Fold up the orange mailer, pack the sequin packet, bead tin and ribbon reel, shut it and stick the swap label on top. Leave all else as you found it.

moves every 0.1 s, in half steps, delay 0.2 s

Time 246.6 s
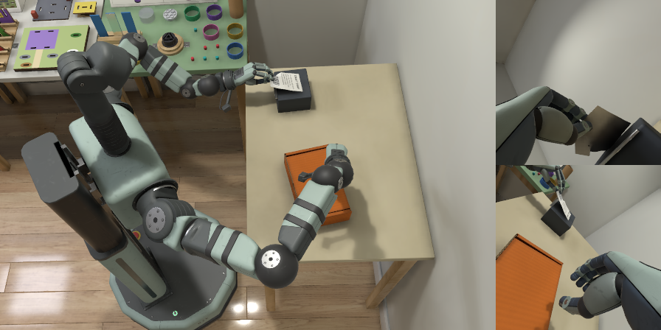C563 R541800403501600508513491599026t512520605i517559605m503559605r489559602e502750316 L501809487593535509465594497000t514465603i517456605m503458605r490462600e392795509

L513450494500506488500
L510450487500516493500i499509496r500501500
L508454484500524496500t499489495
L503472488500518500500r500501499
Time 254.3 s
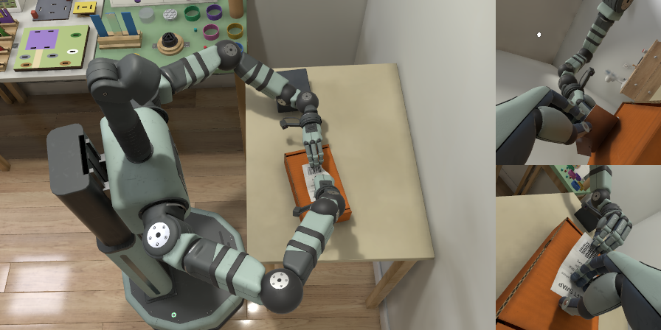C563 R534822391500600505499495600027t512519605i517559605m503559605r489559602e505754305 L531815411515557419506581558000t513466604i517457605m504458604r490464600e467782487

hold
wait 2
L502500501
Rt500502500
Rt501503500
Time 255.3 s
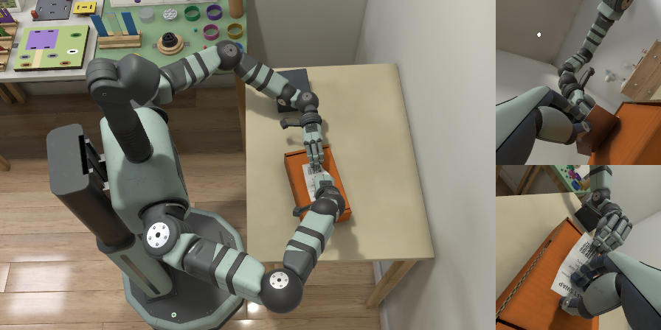C563 R534822390500600505499495600027t512519605i517559605m503559605r489559602e505754305 L531815411516557419506581559000t513466604i517457605m504458604r490464600e468782487

Rt501503499 L501482484535500508500t500501500i500499500m500499500r500499500
L501490484537500508500
L501494482537500508500t500501500i500499500m500498500r500499501
Rt501504500 L502494480537500508500t500501500i500499500m500498500r500498500
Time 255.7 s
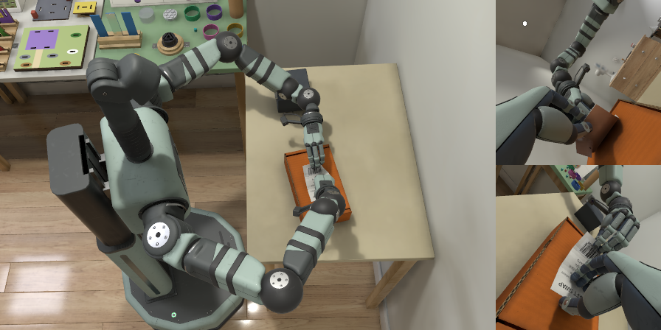C563 R534822390500600505499495600027t512519604i517559605m503559605r489559602e505754305 L531813409513572432503569573000t514467604i517456605m504458605r490463600e470767486

L499496481537500508500t500505500i500496500m500496500r500495500
L498498485533500507500t499510500i500491500m500490500r499488501
L500500492529500506500t499516500i500488500m500487500r499480502
L498502499526500505500t499519499i501487500m500487500r500485502
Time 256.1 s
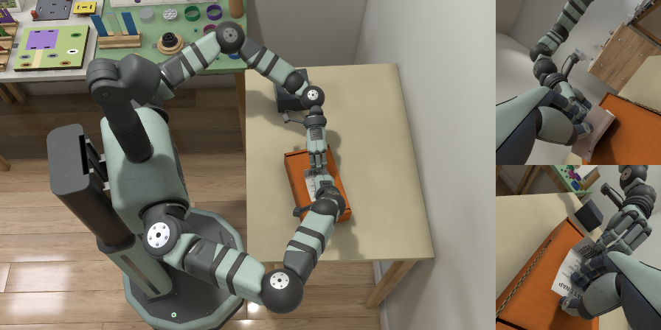C563 R534822390500600505499495600026t512520604i517559605m503559605r489559602e505754305 L531813406508588453499547588003t513469604i517453605m504455605r490460600e472753479

L498500506518500503500t500520499i501488500m500487501r500486501
L495498511512500501500t500517498i501491500m500488501r500490500
R496512501 L493498519506500502500t500512499m500489501r500489500e493496509
L493496525m500491500r500490500
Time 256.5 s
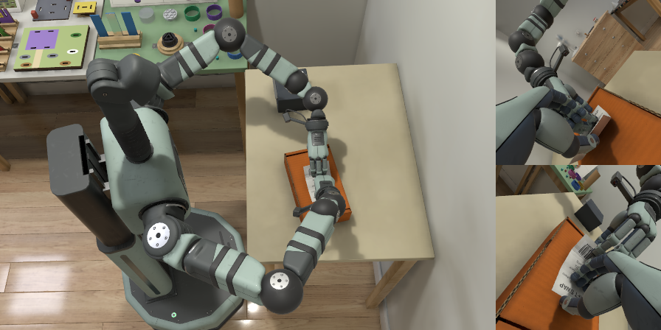C563 R534822390500600505499495600022t513524604i517559605m503558605r489559602e505754305 L531813407505595468498532595041t513491603i518437605m504439605r490441602e473747475

Rt500498501 L491492533498500499500t500498501m500496500r500495500
Rt500497501 L491486539496500499500t500494501m500502500r500499500
Rt500496501 L487474552487500496500t500492501r500502500
L485464558479500494500t500493501m500503500
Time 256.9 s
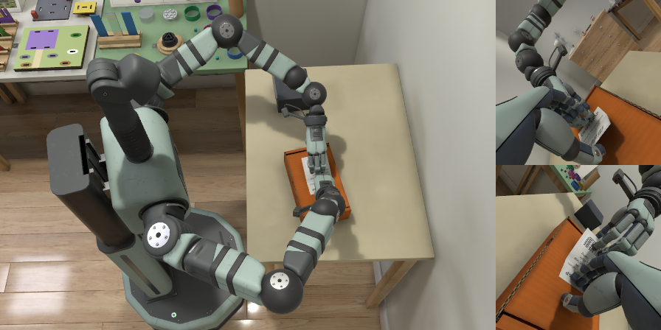C563 R534822391500600506499494600022t513524604i517559605m503559605r489559602e505754305 L530812413505595468498532595049t513495604i518435605m504431605r490432602e470746479

Rt500495501 L490474543483500495500t500495501
Rt500494501 Lt500496501
hold
Rt500495501
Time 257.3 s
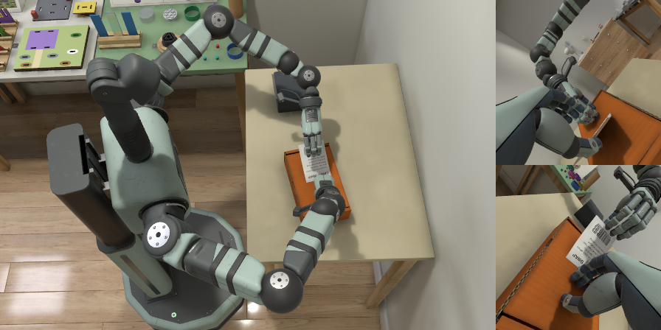C563 R534822391500600505499495600024t513522604i517559605m503559605r489559602e505754305 L528807421508590458499542591042t513488605i518435605m504434605r490434602e465748487

hold
Rt499493502 Lt500501500
hold
R497504495t499492502 L498498499
